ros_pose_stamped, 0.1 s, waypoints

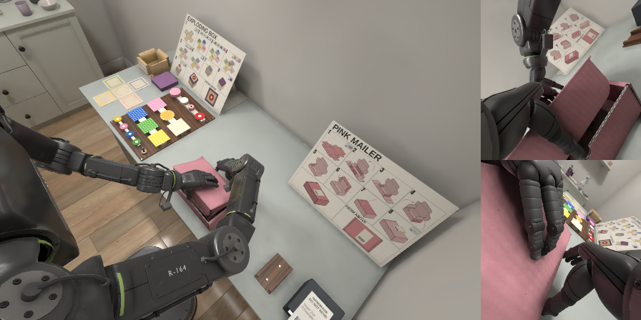R 534 -12 64, 0 0 -100, 4 100 0, 81, tips 13 -8 103, 17 89 104, 3 90 106, -11 90 102, -24 88 86. L 429 -12 90, 24 -8 -97, -91 32 -25, 81, tips 13 13 103, 17 -93 102, 2 -92 104, -11 -90 102, -24 -87 86. Base. Camera 233 -365 858, 41 39 -82, 74 -67 5
right_pose: {position: {x: 0.5341, y: -0.0117, z: 0.0636}, orientation: {x: 0.021, y: 1.000, z: 0.000, w: 0.002}}
right_gripper: {position: 0.0806}
right_thumb: {thumb_x: 0.0125, thumb_y: -0.0084, thumb_z: 0.1030}
right_index: {index_x: 0.0174, index_y: 0.0891, index_z: 0.1042}
right_middle: {middle_x: 0.0033, middle_y: 0.0895, middle_z: 0.1056}
right_ring: {ring_x: -0.0107, ring_y: 0.0901, ring_z: 0.1022}
right_little: {little_x: -0.0238, little_y: 0.0880, little_z: 0.0857}
left_pose: {position: {x: 0.4293, y: -0.0123, z: 0.0902}, orientation: {x: -0.574, y: 0.809, z: -0.103, w: 0.072}}
left_gripper: {position: 0.0806}
left_thumb: {thumb_x: 0.0128, thumb_y: 0.0126, thumb_z: 0.1025}
left_index: {index_x: 0.0168, index_y: -0.0929, index_z: 0.1022}
left_middle: {middle_x: 0.0023, middle_y: -0.0923, middle_z: 0.1043}
left_ring: {ring_x: -0.0108, ring_y: -0.0897, ring_z: 0.1020}
left_little: {little_x: -0.0236, little_y: -0.0869, little_z: 0.0863}
base: {forward: 0.0000, left: 0.0000, turn_left: 0.000}

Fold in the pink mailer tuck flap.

right_pose: {position: {x: 0.5343, y: -0.0114, z: 0.0628}, orientation: {x: 0.021, y: 1.000, z: 0.001, w: 0.000}}
right_thumb: {thumb_x: 0.0154, thumb_y: -0.0072, thumb_z: 0.1030}
right_index: {index_x: 0.0194, index_y: 0.0898, index_z: 0.1042}
right_middle: {middle_x: 0.0031, middle_y: 0.0891, middle_z: 0.1052}
right_ring: {ring_x: -0.0107, ring_y: 0.0894, ring_z: 0.1021}
right_little: {little_x: -0.0237, little_y: 0.0879, little_z: 0.0858}
left_pose: {position: {x: 0.4288, y: -0.0134, z: 0.0841}, orientation: {x: -0.573, y: 0.812, z: -0.088, w: 0.060}}
left_gripper: {position: 0.0766}
left_thumb: {thumb_x: 0.0124, thumb_y: 0.0061, thumb_z: 0.1043}
left_index: {index_x: 0.0178, index_y: -0.0798, index_z: 0.1063}
left_middle: {middle_x: 0.0031, middle_y: -0.0895, middle_z: 0.1057}
left_ring: {ring_x: -0.0108, ring_y: -0.0898, ring_z: 0.1020}
left_little: {little_x: -0.0239, little_y: -0.0878, little_z: 0.0855}
base: {forward: 0.0000, left: -0.0001, turn_left: 0.000}
